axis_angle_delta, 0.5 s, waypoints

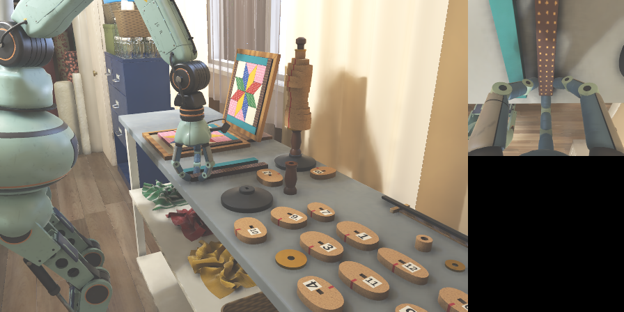R 334 -352 15, 1 0 -100, -51 -86 0, 25, tips 0 -21 146, 17 11 145, -17 10 145. Base. Camera 22 -1235 394, 41 85 -33, 90 -43 -1

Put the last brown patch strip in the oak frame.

position: 0.0 0.0 3.1; gripper: 0.9; thumb: 0.0 1.1 -0.4; index: -1.3 -0.8 -0.6; middle: 1.2 -0.7 -0.6
base: 0.0 0.0 0.0
